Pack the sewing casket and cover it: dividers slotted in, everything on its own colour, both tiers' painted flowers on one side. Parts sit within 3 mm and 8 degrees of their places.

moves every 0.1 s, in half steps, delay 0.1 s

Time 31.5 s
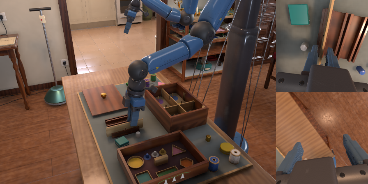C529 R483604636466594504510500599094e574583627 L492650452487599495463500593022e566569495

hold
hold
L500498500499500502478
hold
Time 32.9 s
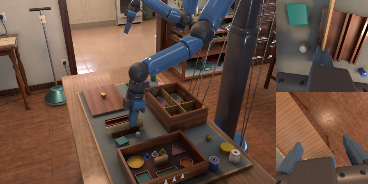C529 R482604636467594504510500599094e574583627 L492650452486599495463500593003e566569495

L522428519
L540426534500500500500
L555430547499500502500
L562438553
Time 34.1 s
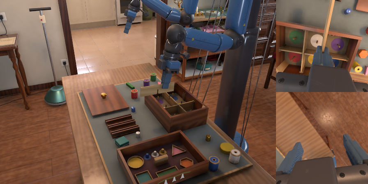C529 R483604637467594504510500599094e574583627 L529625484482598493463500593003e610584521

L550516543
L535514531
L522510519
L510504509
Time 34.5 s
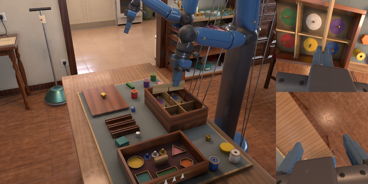C529 R483604637466594504510500599094e574583627 L541628494481598492463500593003e626582527

hold
hold
L500506500499500502500
L500510500
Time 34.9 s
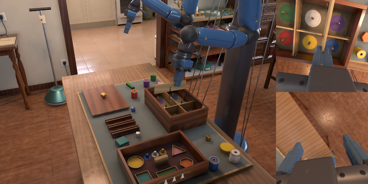C529 R483604637467594504510500599094e574583627 L542629495482598492463500593003e627582527

L500512500
L502514501
L504510501
L504504501
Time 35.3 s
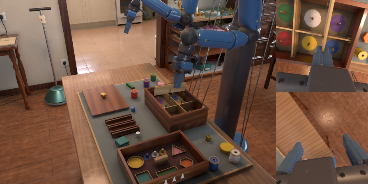C529 R483604637466594504510500599094e574583627 L542632495481598492463500593003e628581528

L502502501501500498500
L500504500502500494500
L500504500504500493500
L498506499504500493500
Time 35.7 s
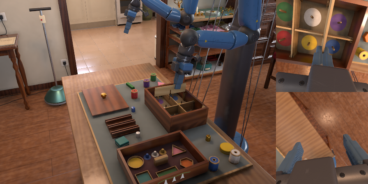C529 R483604637466594504510500599094e574583627 L543633495483598493463500593003e628581527

L498510499
L500512500501500498500
L500516500
L500518500
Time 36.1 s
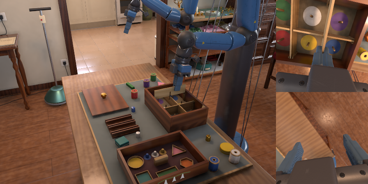C529 R482604636467594504510500599094e574583627 L543635495486599495463500593003e625582527

L500524500
L500528500
L500528500
L500528500
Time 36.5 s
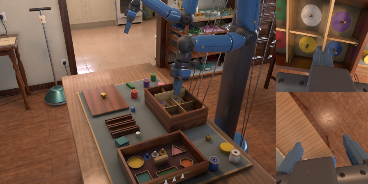C529 R483604637466594504510500599094e574583627 L543640495487599495463500593003e625582527

L500524500
L500516500
L500510500
L500504500
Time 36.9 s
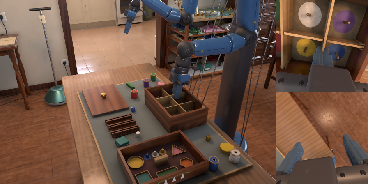C529 R483604637466594504510500599094e574583627 L542646495486599495463500593003e625582526

L500502500
hold
hold
L500502500500500500511
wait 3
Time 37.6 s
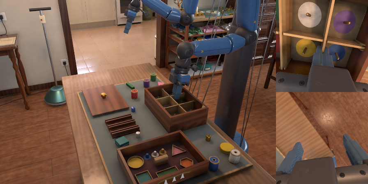C529 R483604637466594504510500599094e574583627 L542646495487599495463500593003e625582526

hold
L500500500
L500490500
L500470500
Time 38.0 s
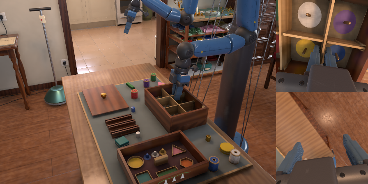C529 R483604636467594504510500599094e574583627 L542646495487599495463500593014e625582526

L501454504500500500532
L499444510
L491448531501502496500
L483462560502504492500
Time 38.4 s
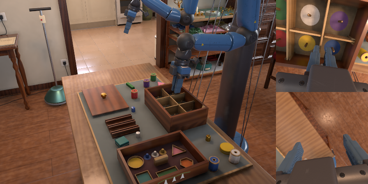C529 R483604637466594504510500599094e574583627 L542636497487599495463500593014e625582526

L477478583503504490500
L473492596505506491500
L473504598505506491500
L475516591505506491500
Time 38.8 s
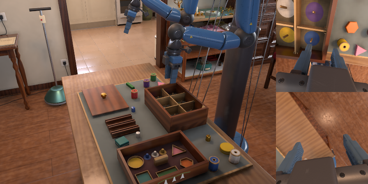C529 R483604636466594504510500599094e574583627 L537632515493600497467501595046e621583521

L480532573505504491500
L485548552504502495500
L491548531503502497500
L497536518
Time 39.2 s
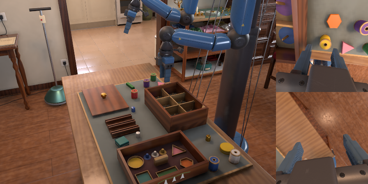C529 R482604637467594504510500599094e574583627 L533640530499600499470501595046e613584519

L500520508
hold
hold
L500500500
hold
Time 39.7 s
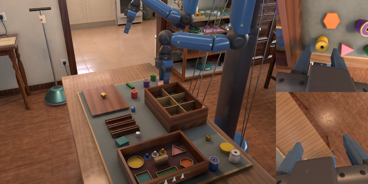C529 R483604637466594504510500599094e574583627 L533644531499600500470500595046e612584519

L500506500
L500518500
L500528500
L500532500
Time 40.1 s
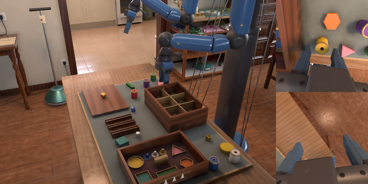C529 R483604637466594504510500599094e574583627 L533647531499600500470500595046e612584519

L500530500
L499522502
L499512502
hold
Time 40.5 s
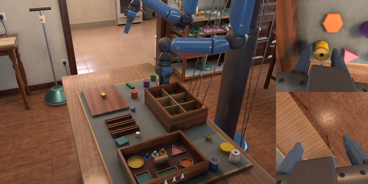C529 R483604637466594504510500599094e574583627 L532652532499600500470500595046e611584519

hold
L501498498500502500483
hold
hold
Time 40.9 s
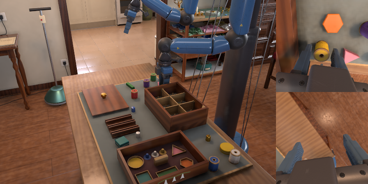C529 R483604637466594504510500599094e574583627 L532653531499600500471500596046e611584519

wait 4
L500500500500500500495
hold
hold
L500482500
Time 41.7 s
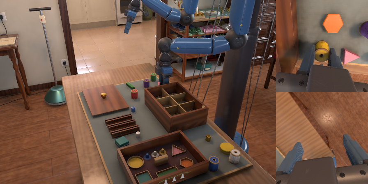C529 R483604637466594504510500599094e574583627 L532653531499600500471500596032e611584519

L501460498
L506436487500498500500
L509418475
L512414470
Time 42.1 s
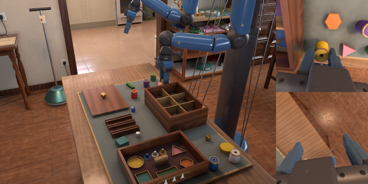C529 R482604637467594504510500599094e574583627 L533642529499600500470500596032e613584519

L514420464501498498500
L518440451
L523464434498496499500
L527484418498496499500
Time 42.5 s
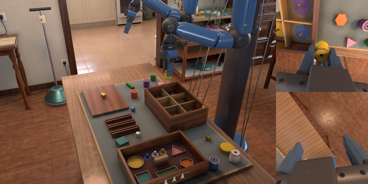C529 R483604637466594504510500599094e574583627 L537626520499600500469500595032e615584520

L532496407500496500500
L533506403500494500500
L532512409498494499500
L528516423
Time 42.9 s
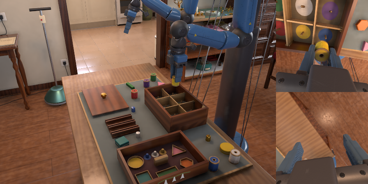C529 R483604636466594504510500599094e574583627 L543626500499600501465499594032e618583523

L522518438498498499500
L514514456
L509508474498498499500
L506504487
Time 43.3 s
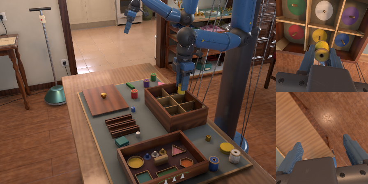C529 R483604637467594504510500599094e574583627 L548629487499600500464500593032e617583525

hold
hold
L500500500
L500502500
L500516500
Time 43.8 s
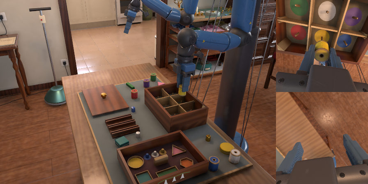C529 R483604637466594504510500599094e574583627 L548629487500600500463500593032e617583525

L500530500
L499536498499500502500
L501534498
L500528500
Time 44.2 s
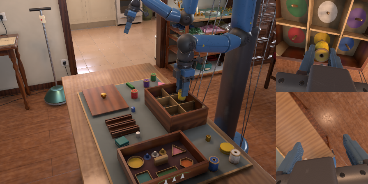C529 R483604637467594504510500599094e574583627 L548636486499600500463500593032e618583525

L500522500
L500526500
L500532500
L500528500
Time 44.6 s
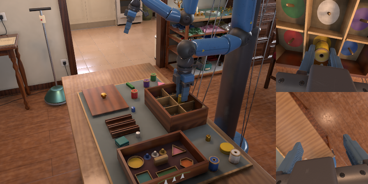C529 R483604637466594504510500599094e574583627 L548642486499600500463500593032e618583526

L500520500
hold
hold
L500504500500500500510
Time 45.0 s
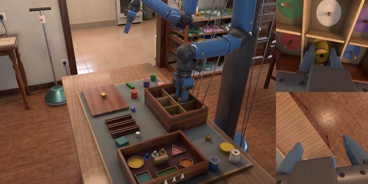C529 R483604637466594504510500599094e574583627 L548646486499600499463500593032e618583526

L500504500500500500509
hold
hold
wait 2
L500494500
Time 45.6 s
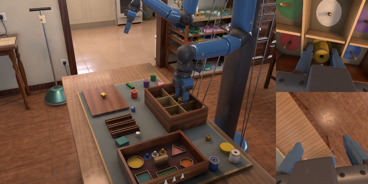C529 R483604637467594504510500599094e574583627 L548646486499600500463500593041e618583526

L502480501
L499464502
L496452505
L490446514500500500505
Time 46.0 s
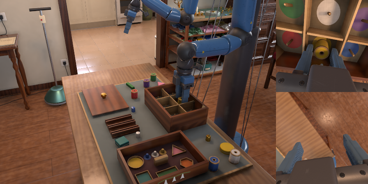C529 R483604637466594504510500599094e574583627 L548642486499600499463500593041e618583526

L477456537500502500500
L464468563
L454478576501502498500
L450482582501504498500
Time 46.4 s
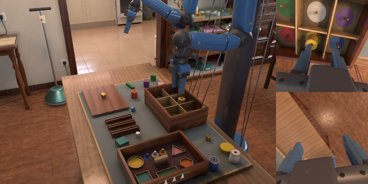C529 R483604636466594504510500599094e574583627 L543632495499600499464500593046e618583524

L449488585
L449494585502502501500
L449500587502504501500
L447508587502504501500
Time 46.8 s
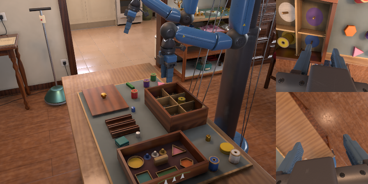C529 R483604637467594504510500599094e574583627 L532629513500600499466501594046e611584520

L450522584
L451532580502502501500
L451538578502504501500
L455540573
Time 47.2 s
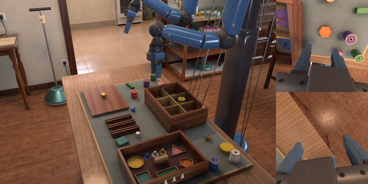C529 R483604637466594504510500599094e574583627 L521634532500600499468501595046e599584521

L462538562502502501500
L470532550
L480522534
L488514522
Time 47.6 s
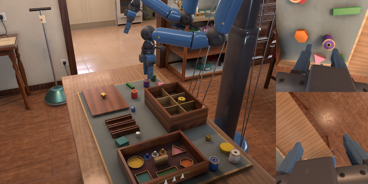C529 R482604637467594504510500599094e574583627 L512642546500600500470500595046e589582525

hold
hold
hold
L500512500500502500500
